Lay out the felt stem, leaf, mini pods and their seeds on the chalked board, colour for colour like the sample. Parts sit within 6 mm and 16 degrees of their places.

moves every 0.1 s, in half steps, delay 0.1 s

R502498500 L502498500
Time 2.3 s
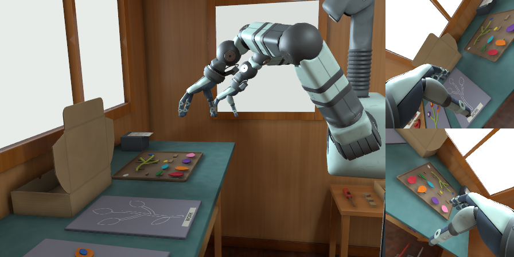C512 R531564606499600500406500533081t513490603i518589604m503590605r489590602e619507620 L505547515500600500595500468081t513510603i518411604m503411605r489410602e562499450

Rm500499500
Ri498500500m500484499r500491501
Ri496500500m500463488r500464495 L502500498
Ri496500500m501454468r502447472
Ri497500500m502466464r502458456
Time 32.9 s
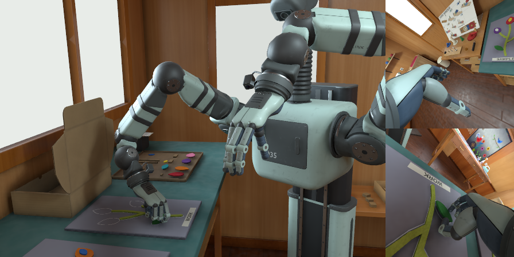C512 R473617480501600498576498435010t515523590i515555593m506537556r492535551e485518500 L524547394500600500572500569081t513510603i518411604m503411605r489410602e608499414

Rt499498500i500501500
R500494500i500502500
R500490502t499495500i499506499m500500502r500500501
R503484506500502500500t499492501i499509499m500500504r500499503
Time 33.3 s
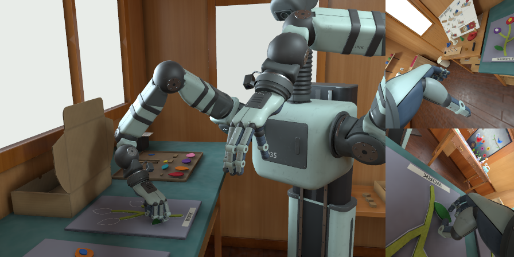C512 R473616480501600498576498435013t514521590i515557592m506537556r492535551e486517501 L524547394500600500572500569081t513510603i518411604m503411605r489410602e608499414

R505474517500506500500t499490501i499510499m500500504r500499504
R505466530500508500500t500490503i499510501m500500503e510468525
R504466548500512500500t500494501m500500502r500500502e507462541
R506470568500516500500e506464546
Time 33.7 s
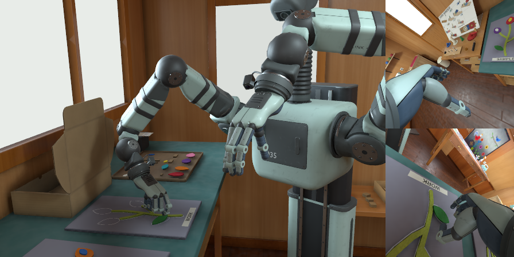C512 R473611484501600498573498432029t513511592i513567592m506537561r492534554e488513504 L524547394500600500572500569081t513510603i518411604m503411605r489410602e608499414

R509476584500520500500
R509480594500524500500
R509484598500524500500m500500501
R510490602500524500500
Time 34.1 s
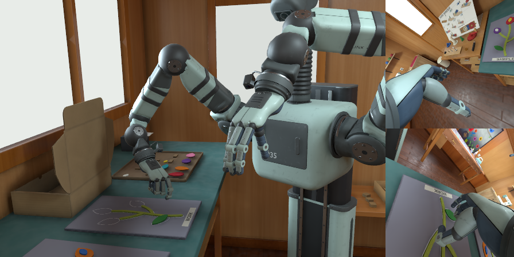C512 R474606501500600498562498422033t513508592i513571593m506537562r492534555e489506514 L524547394500600500572500569081t513510603i518411604m503411605r489410602e608499414

R510494604500524500500
R508494602500524500500
R508496602502524500500
R510498602502524502500
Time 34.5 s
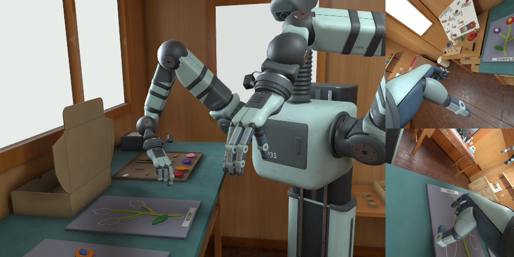C512 R476604526500600497544497410033t513508592i513571593m506537563r492534555e486503531 L524547394500600500572500569081t513510603i518411604m503411605r489410602e608499414

R510500602502522502500
R510500602500522500500
R508502602500524500500
R508504602502524500500
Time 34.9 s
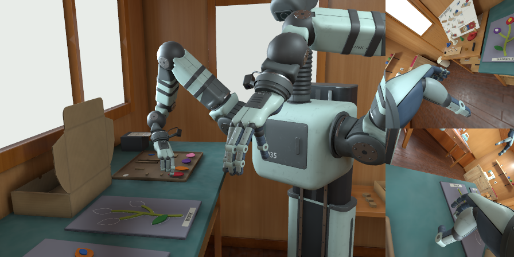C512 R477604546499600498530498405033t513508592i513571593m506537563r492534555e485504543 L524547394500600500572500569081t513510603i518411604m503411605r489410602e608499414

R510506600502524500500
R509510594500524500500
R508514582500522500500
R506518568502518500500
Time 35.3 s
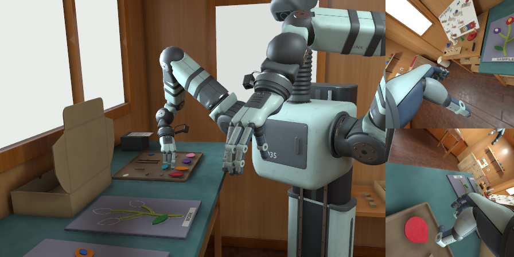C512 R479606568499600498512498401033t513508592i513571593m506537563r492534555e486508561 L524547394500600500572500569081t513510603i518411604m503411605r489410602e607499414

R504522544502514500500e492530534
R502522524500512502500e487528521
R502512510
hold
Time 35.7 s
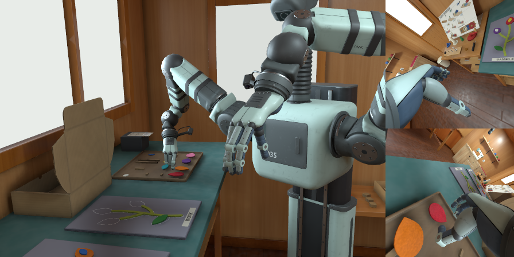C512 R479611579498600498500498400033t513508592i513571593m506537563r492534555e485514570 L523547394500600500572500569081t513510603i518411604m503411605r489410602e607499414

R504498499
hold
hold
hold
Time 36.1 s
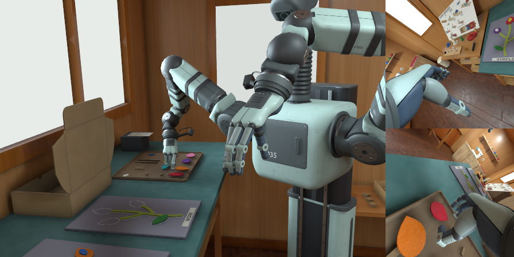C512 R479611580498600498499498400033t513508592i513571593m506537563r492534555e485515570 L523547394500600500572500569081t513510603i518411604m503411605r489410602e607499414

hold
R504498499
hold
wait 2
R511504492500500498500
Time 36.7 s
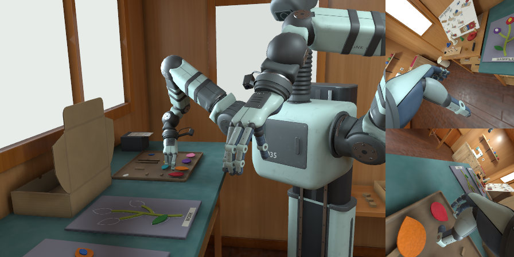C512 R479611580498600498499498400033t513508592i513571593m506537563r492534555e485515570 L524547394500600500572500569081t513510603i518411604m503411605r489410602e607499414

R518508485
R516514487
R509518492
R506520497500500498500
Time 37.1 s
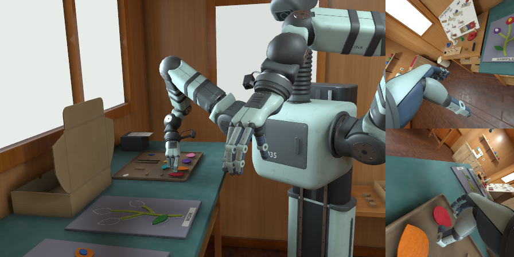C512 R482614577499600498499498400033t513508592i513571593m506537563r492534555e484515569 L524547394500600500572500569081t513510603i518411604m503411605r489410602e607499414

R504516499
R502512502
R502508500
hold
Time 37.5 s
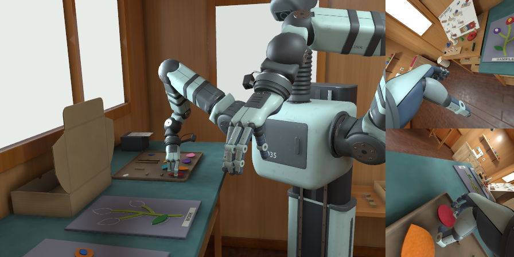C512 R482618577500600498499498400033t513508592i513571593m506537563r492534555e483518571 L523547394500600500572500569081t513510603i518411604m503411605r489410602e607499414

hold
hold
R502498502t500504499i500497499
Rt500505499i500495499
hold
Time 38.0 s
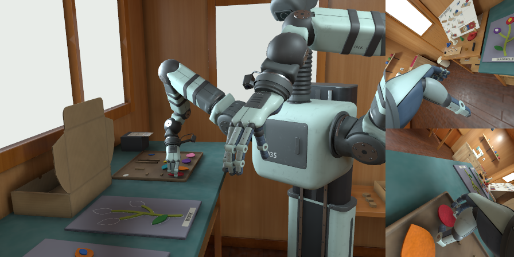C512 R482618577500600498499498400029t513511591i513568592m506537563r492534555e483518571 L523547394500600500572500569081t513510603i518411604m503411605r489410602e607499414

Ri500496499
Rt501505500i501495500
Rt501505499i501495500
Rt500501500i500499500
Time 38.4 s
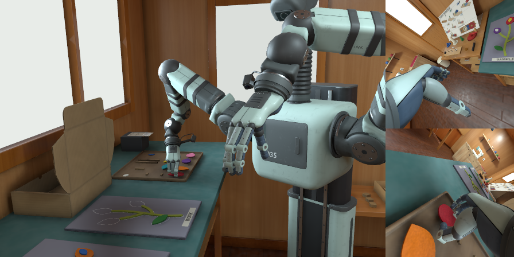C512 R482618577500600498499498400023t514514591i514563592m506537563r492534555e483518571 L523547394500600500572500569081t513510603i518411604m503411605r489410602e607499414

Rt499501499i500498499m500500499
Ri500497499m500500497r500500498
Rt500503499i500496499
Rm500500497r500500497
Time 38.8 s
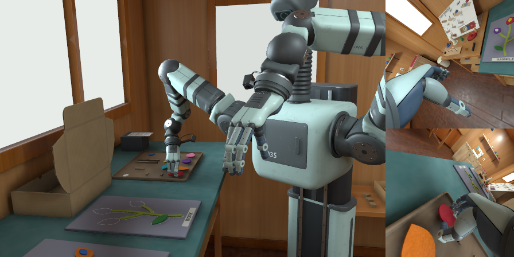C512 R482618577500600498499498400023t513514590i513563591m506537561r492534554e483518571 L523547394500600500572500569081t513510603i518411604m503411605r489410602e607499414

R502498500t501503500m500500497
R502496500r500500498
Rm500500498r500501498
R504496499m500500498
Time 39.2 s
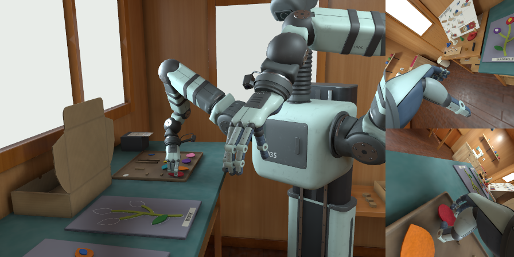C512 R482617577500600498499498400022t514515591i514563591m506537557r492534551e483518570 L523547394500600500572500569081t513510603i518411604m503411605r489410602e607499414

hold
hold
hold
R502490500
R500482498
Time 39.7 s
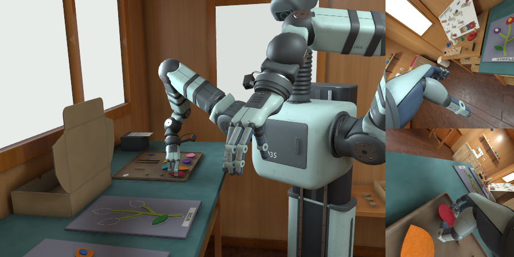C512 R482617577500600498499498400022t514515591i513563591m506537556r492535550e483518570 L523547394500600500572500569081t513510603i518411604m503411605r489410602e607499414

R496474491
R491468483
R483470471
R475472460500502500500
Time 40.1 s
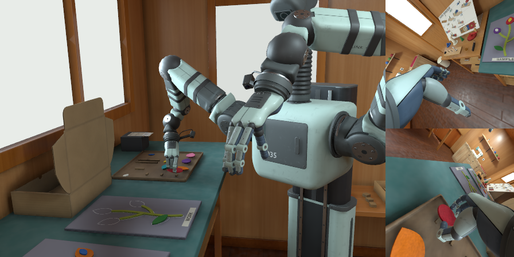C512 R480611574500600498499498400022t514515591i513563591m506537556r492535550e484512565 L524547394500600500572500569081t513510603i518411604m503411605r489410602e607499414

R465476449500504500500
R459480440500504500500
R454484433500504502500
R448486426
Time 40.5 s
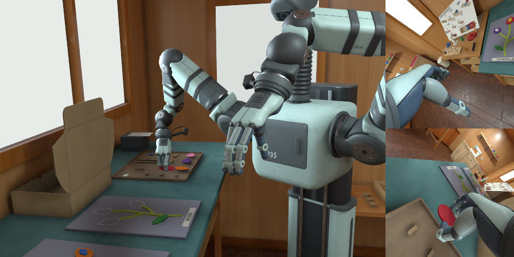C512 R471606562500600499497499400022t514515591i513563591m506537556r492535550e485507556 L523547394500600500572500569081t513510603i518411604m503411605r489410602e607499414

R445490420500504500500
R445494418500504500500
R443496419500504502500
R443496419500504502500
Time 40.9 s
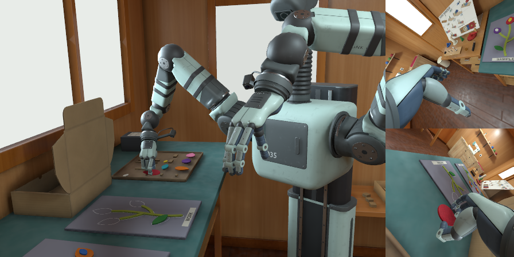C512 R459605544500600499494499400022t514515591i513563591m506537556r492535550e485505547 L523547394500600500572500569081t513510603i518411604m503411605r489410602e607499414

R443498417500504500500
R443500419500504500500
R443502419498504502500
R443506419498504502500
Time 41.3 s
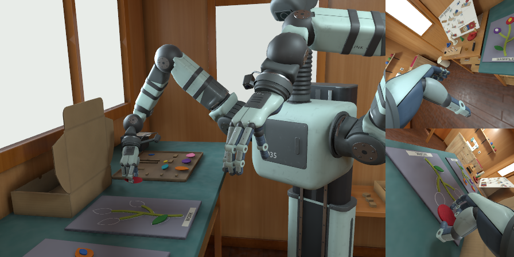C512 R447605528500600499491499400022t514515591i513563591m506537556r492535550e483506542 L524547394500600500572500569081t513510603i518411604m503411605r489410602e608499414

R445510420500504502500
R448514424500504502500
R456522437
R465528449500504500500
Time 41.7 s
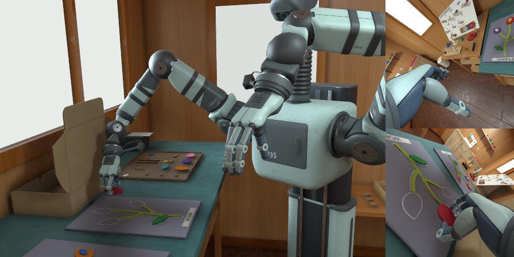C512 R433608508499600499488499401022t514515591i513563591m506537556r492535550e477513534 L523547394500600500572500569081t513510603i518411604m503411605r489410602e608499414

R478528469i501496499r500500499
R492526487
R499514496498500502500
hold
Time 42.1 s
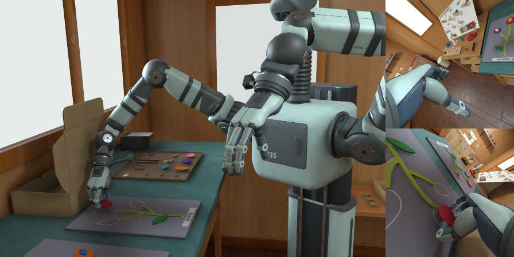C512 R429614502500600499487499401022t514515591i514563592m506537556r492535549e474518532 L523547394500600500572500569081t513510603i518411604m503411605r489410602e608499414

R504498501
hold
hold
hold
R500504498500504500500
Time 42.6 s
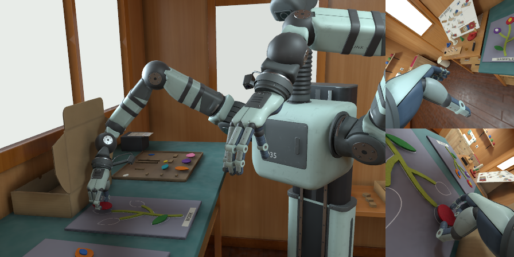C512 R429614502499600498487498401022t514515591i514563592m506537556r492535549e474518532 L524547394500600500572500569081t513510603i518411604m503411605r489410602e608499414

R498510498498508500500
R498510498498506500500
R502510500
R502508500
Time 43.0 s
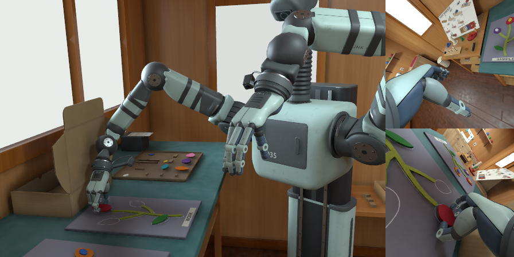C512 R428616502499600498483498401022t514515591i514563592m506537556r492535549e473519532 L524547394500600500572500569081t513510603i518411604m503411605r489410602e608499414

R502504502
hold
R502500502
hold
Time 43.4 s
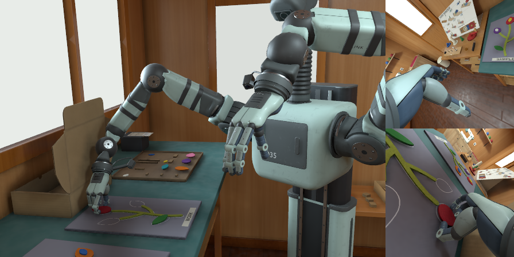C512 R428618502499600497483497401022t514515591i514563592m506537556r492535549e472520532 L524547394500600500572500569081t513510603i518411604m503411605r489410602e608499414

hold
Rt499502500i500497499
Rt500501500i500499500
R502498502t500499500i500501500
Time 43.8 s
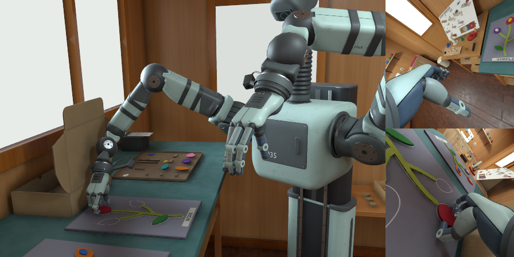C512 R428618502499600498483497401023t514515591i514563591m506537556r492535549e472520532 L524547394500600500572500569081t513510603i518411604m503411605r489410602e608499414

hold
R502498500t500499500i500501500
Rt500498500i500501500
Rt500497500i500504500
Rt499494501i499507501m500500502r500500502
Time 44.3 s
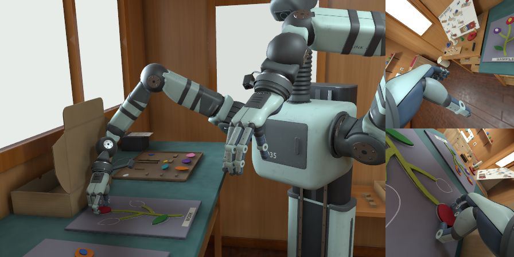C512 R428618502499600498483498401026t514512591i514565591m506537556r492535549e472520532 L523547394500600500572500569081t513510603i518411604m503411605r489410602e608499414

Rm500500504r500499504
Ri499503501m500500505r500499504
R502496502500502500500m500500504r500499504
R503488504500506500500
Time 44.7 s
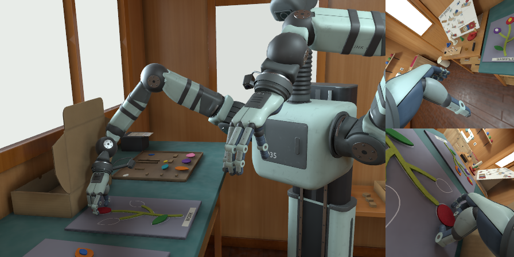C512 R428618502499600498483498402033t513508592i513571593m506536561r492534554e473520532 L524547394500600500572500569081t513510603i518411604m503411605r489410602e608499414

R503476508500512500500
R505468517500526500500m500500501
R507466527500542500500
R510470533500552502500
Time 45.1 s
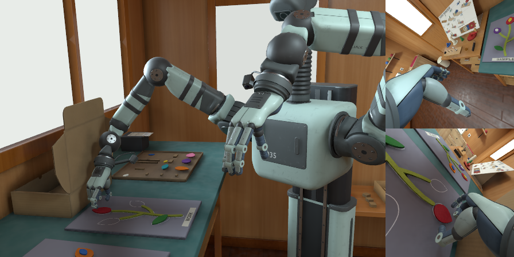C512 R428612506499600498464498407033t513508592i513571593m506536562r492533555e477513533 L523547394500600500572500569081t513510603i518411604m503411605r489410602e608499414

R511476537500558502500
R511482539500558500500
R511486541500558500500
R513488540500558500500
